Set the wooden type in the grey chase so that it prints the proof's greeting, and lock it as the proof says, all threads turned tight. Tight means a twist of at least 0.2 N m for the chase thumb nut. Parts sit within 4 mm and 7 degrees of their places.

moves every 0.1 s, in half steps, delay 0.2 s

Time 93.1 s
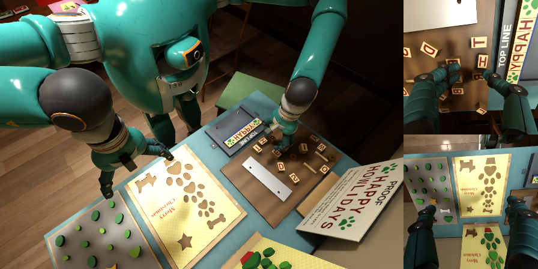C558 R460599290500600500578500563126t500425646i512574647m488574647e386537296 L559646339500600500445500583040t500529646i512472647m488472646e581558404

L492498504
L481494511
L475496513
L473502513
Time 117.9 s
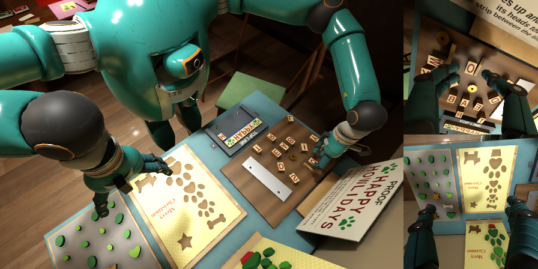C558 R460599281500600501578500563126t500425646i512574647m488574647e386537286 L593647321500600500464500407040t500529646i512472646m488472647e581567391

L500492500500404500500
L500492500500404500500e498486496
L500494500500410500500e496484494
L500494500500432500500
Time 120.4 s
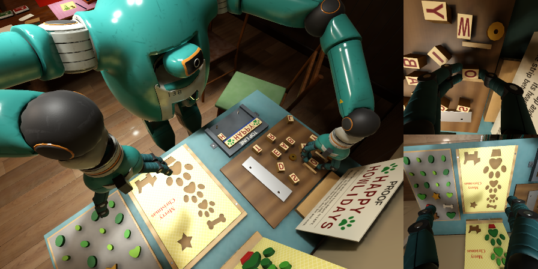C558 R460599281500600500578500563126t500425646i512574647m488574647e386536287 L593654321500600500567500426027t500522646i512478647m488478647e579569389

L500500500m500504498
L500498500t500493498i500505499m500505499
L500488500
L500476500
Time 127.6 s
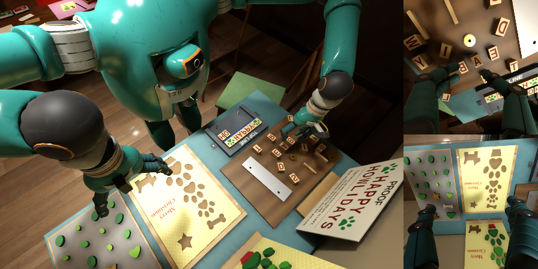C558 R460599281500600500578500563126t500425646i512574647m488574647e386537287 L577644340491600499401491487040t500529646i512472647m488472647e587559410

L587506483496596492500
L573506486496580494500
L552508491498558494500
L526510495498532496500
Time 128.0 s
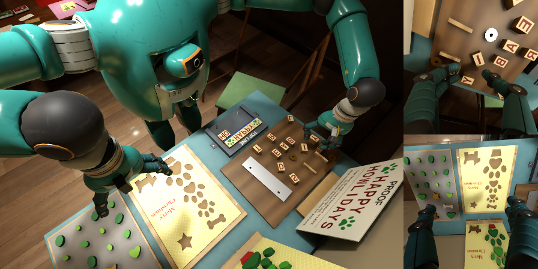C558 R460599281500600501578500563126t500425646i512574647m488574647e386536287 L597645336498600501418497557040t500529646i512472647m488472647e587564406

L510510497498512498500
L502510500
hold
hold
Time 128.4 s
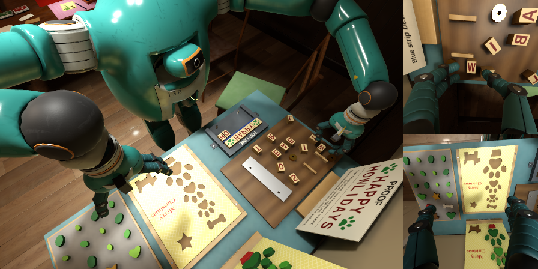C558 R460599281500600500578500563126t500425646i512574647m488574647e386536287 L605646335500600500437500577040t500529646i512472647m488472647e586567404

hold
hold
L498504498500480500500t500499500i500501500
L498510498500464500500t500495499i500503499m500503499
L498514500500474500500t500497500i500504500m500503500
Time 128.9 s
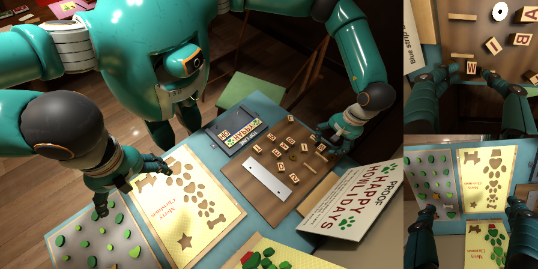C558 R460599281500600501578500563126t500425646i512574647m488574647e386536287 L605647335500600500437500577040t500529646i512472647m488472647e586567404

L498514500500490500500t500497499i500503500
L498516500t500499500
L500518500m500501500
L500516500
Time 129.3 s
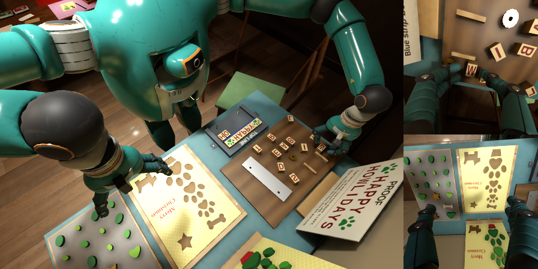C558 R460599281500600501578500563126t500425646i512574647m488574647e386536287 L604650335500600500424500565033t500525645i512475647m488475646e586569403

L500512500500504500500
L500506502500518500500
L502502504500532500500t500496500i500504500m500504500
L502500504500526500500t500495500i500505500m500505500
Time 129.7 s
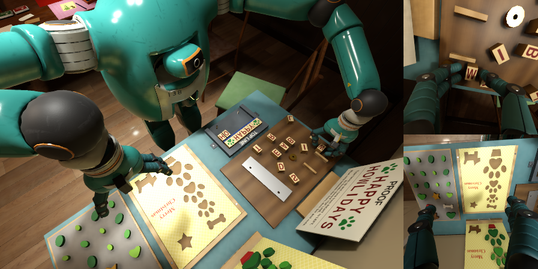C558 R460599281500600501578500563126t500425646i512574647m488574647e386536287 L604653335500600500426500567033t500525645i512476647m488475647e586570403

Lt500495500i500505500m500505500
Lt500495500i500505500m500505500
Lt500495500i500505500m500505500
Lt500495500i500505500m500505500
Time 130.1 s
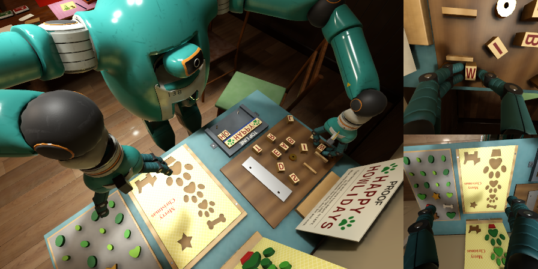C558 R460599281500600500578500563126t500425646i512574647m488574647e386536287 L604653336500600500436500577024t500521645i512480647m488479646e586570403

Lt500500501i500505500m500505500
Lt500498499i500502499m500501499
Lt500494497i500504498m500503498
L500500500t500493497i500503498
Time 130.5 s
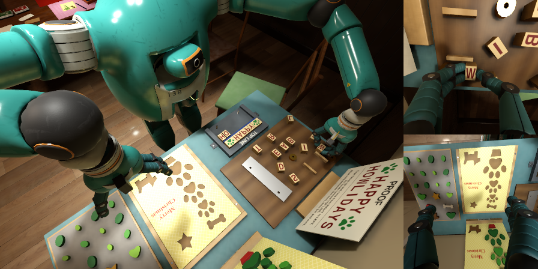C558 R460599281500600500578500563126t500425646i512574647m488574647e386536287 L604653336500600500436500577017t500518646i512484647m488484647e586570403

L500490500t500493498i500504499m500504499
L500476500
L500464500
L498460500t500495498i500506498m500505499e502472504
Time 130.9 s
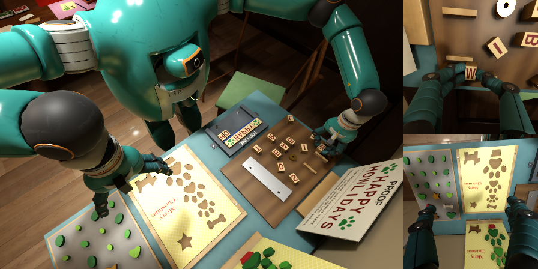C558 R460599281500600501578500563126t500425646i512574647m488574647e386536287 L604652336500600500436500577016t500516645i512483647m488483646e586569404

L492464502500490500500
L482474509500478500500
L467482520500456500500
L447490529500436500500
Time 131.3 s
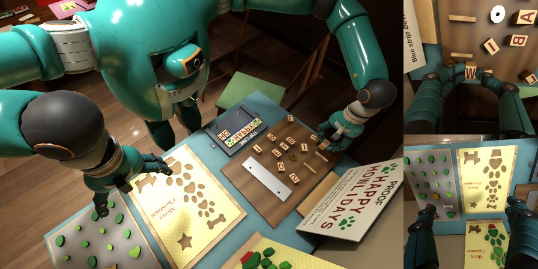C558 R460599281500600501578500563126t500425646i512574647m488574647e386537287 L603645336500600499434501575016t500516645i512484647m488483647e586565405

L436496535500420502500
L428500540500412502500
L424504542502406500500e504478530
L424508542502404500500e501480524
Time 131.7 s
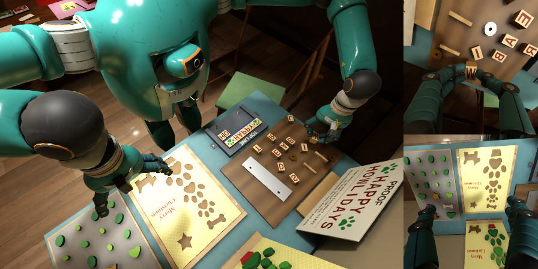C558 R460599281500600501578500563126t500425646i512574647m488574647e386537287 L591642343500600499405500532016t500517645i512484647m488483647e588559414

L424512542500404502500e501486520
L428516540500408502500
L444518531500428502500
L463514520500452500500
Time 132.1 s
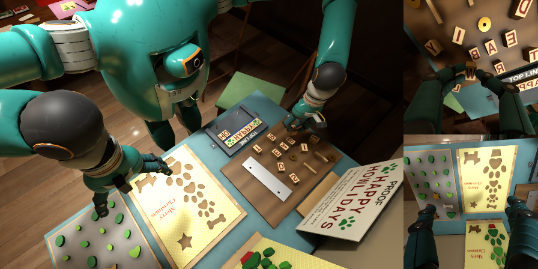C558 R460599281500600501578500563126t500425646i512574647m488574647e386536287 L575644352500600500407500463016t500517645i512484647m488483647e589556418

L480516509500476500500
L494520502500492502500
L500524500
L500522500
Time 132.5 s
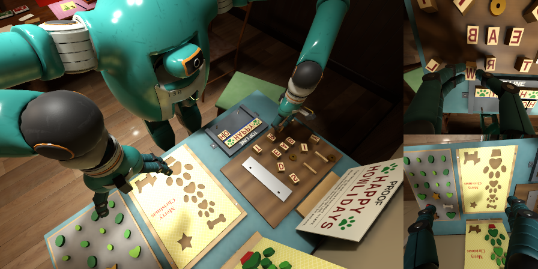C558 R460599281500600501578500563126t500425646i512574647m488574647e386536287 L568648356501600500422500437016t500517645i512484647m488483647e589557419

L500518500
L502514500
L500508500
L500504500
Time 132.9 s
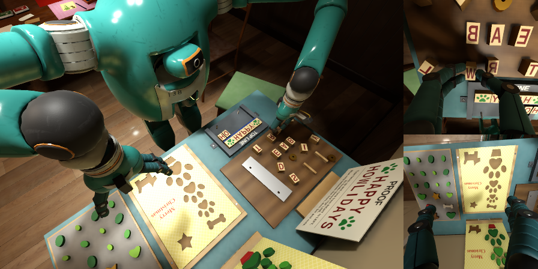C558 R460599281500600501578500563126t500425646i512574647m488574647e386536287 L568652356500600500423500437016t500517645i512484647m488483647e589560418

hold
hold
Lt500495499i500504499m500504499
Lt500498500i500501500m500501500
Lt500501500i500499500m500499500
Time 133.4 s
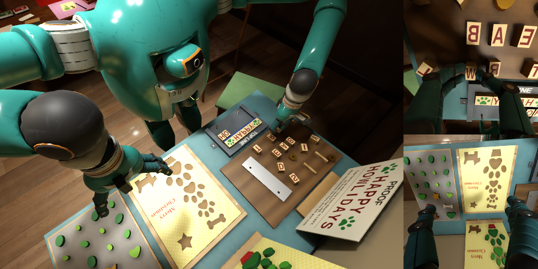C558 R460599281500600500578500563126t500425646i512574647m488574647e386536287 L568653356500600500423500437016t500517645i512484647m488483647e589560418

Lt500502500i500498500m500498500
L500498500t500503500i500497500m500497500
L500494500t500503500i500497500m500497500
L500480500
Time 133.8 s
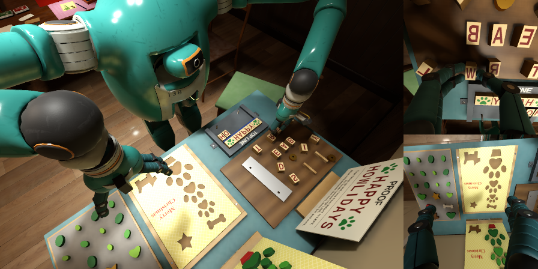C558 R460599281500600501578500563126t500425646i512574647m488574647e386536287 L568653356500600500423500437020t500519646i512482647m488481647e589560418

L500470500t500503500i500497500m500498500
L500476500500492498500t500508500i500492500m500492500
L500490500500478498500
L500496500500456500500e500494496
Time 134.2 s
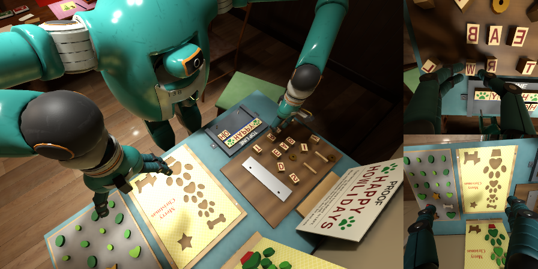C558 R460599281500600500578500563126t500425646i512574647m488574647e386536287 L568649356500600500423500436026t500522646i512479647m488479647e589558419

L502496500500434502500
L500494500500418500500
L500492500502408500500
L500494500502404500500e498494500
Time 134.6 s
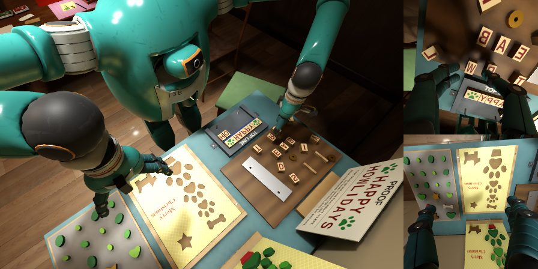C558 R460599281500600500578500563126t500425646i512574647m488574647e386537286 L568647356500600500461500408040t500529646i512472647m488472647e589557419

L500494500500402500500
L500492500500404500500
L500496502500410500500
L502494500500432500500e500494500
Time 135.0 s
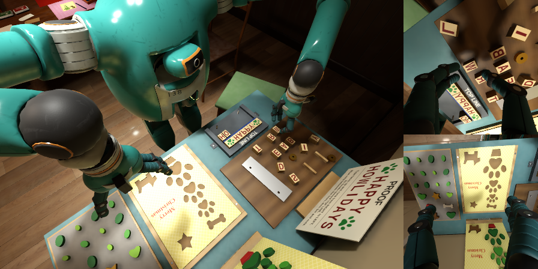C558 R460599281500600501578500563126t500425646i512574647m488574647e386536287 L568646356500600500531500405040t500529646i512472647m488472647e589557420

L502498500500456500500
L500504500500478500500
L500508500
L500508500
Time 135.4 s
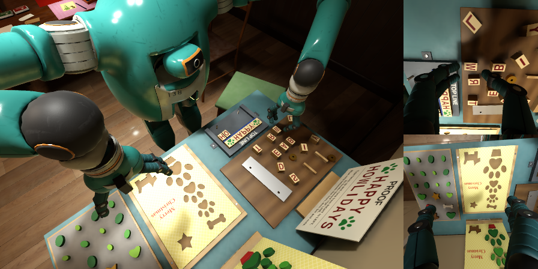C558 R460599281500600501578500563126t500425646i512574647m488574647e386537286 L568646356500600500564500423040t500529646i512472647m488472647e589556420

L500506500
hold
hold
hold
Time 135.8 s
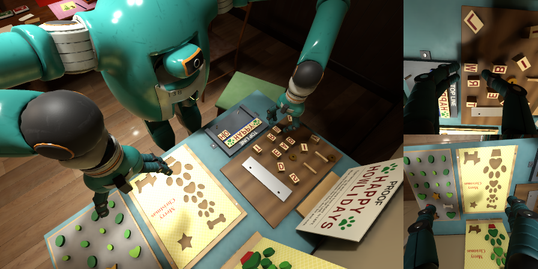C558 R460599281500600500578500563126t500425646i512574647m488574647e386537287 L568647356500600500564500423040t500529646i512472647m488472647e589557419

L500510500500504500500
L498522498500506500500
L498526500
L500524500500502500500
L500520500
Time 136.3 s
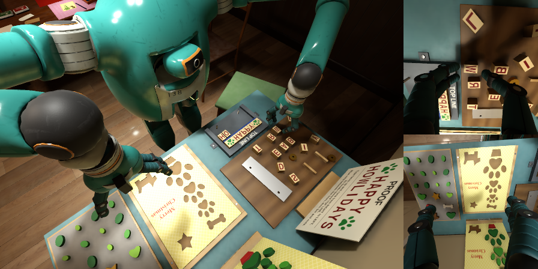C558 R460599281500600500578500563126t500425646i512574647m488574647e386537287 L568649356500600500562500421040t500529646i512472647m488472647e589558419

L500514500t500495500i500505500m500505500
Lt500494500i500506500m500506500
Lt500494500i500506500m500506500
Lt500494500i500506500m500506500
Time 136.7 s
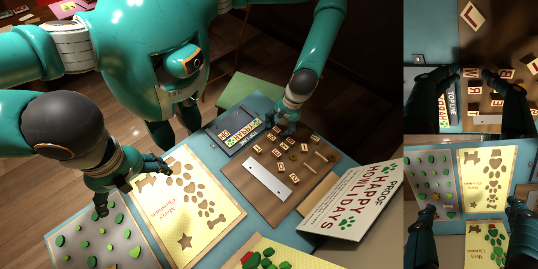C558 R460599281500600501578500563126t500425646i512574647m488574647e386537286 L568654356500600500561500421035t500526646i512474647m488474647e589561417

Lt500494500i500506500m500506500
Lt500498499i500502499m500502499
Lt500495497i500504498m500504498
Lt500493497i500505498m500505498
hold
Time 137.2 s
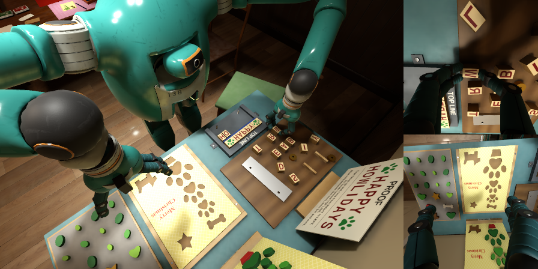C558 R460599281500600500578500563126t500425646i512574647m488574647e386537287 L568654356500600500561500421027t500522647i512478648m488478648e589561417

hold
L500490500
L500476500
L500464500
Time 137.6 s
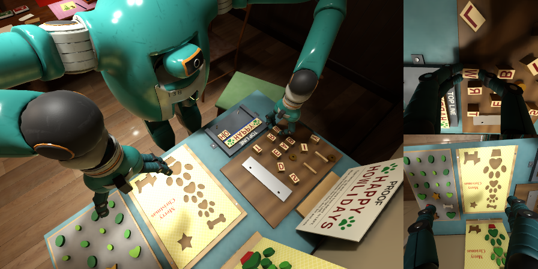C558 R460599281500600501578500563126t500425646i512574647m488574647e386537286 L568654356500600500561500421026t500522645i512479647m488479647e589560418

L498460500
L488462501
L470468502498500498500
L440478501492498494500e495482488
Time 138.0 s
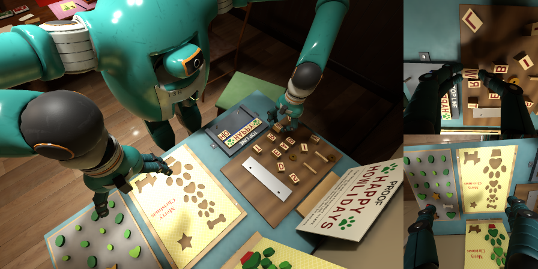C558 R460599281500600500578500563126t500425646i512574647m488574647e386537287 L567646356500600500561500421026t500522645i512479647m488479647e589556420

L412486503487498491500
L388494504487498491500
L374498503485498489500
L372504503485498489500
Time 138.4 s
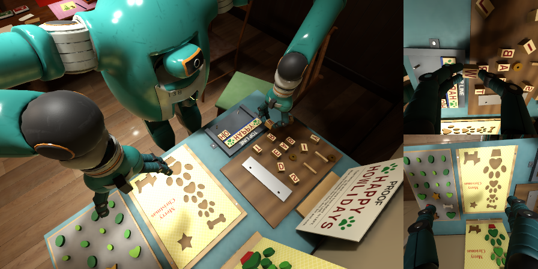C558 R460599281500600501578500563126t500425646i512574647m488574647e386537286 L555642356504600495562493422026t500522645i512479647m488479647e588554417

L378508504485498491500e462530388
L408512503490498495500e461530404
L442516501492498496500e468528434
L472518503e482524467
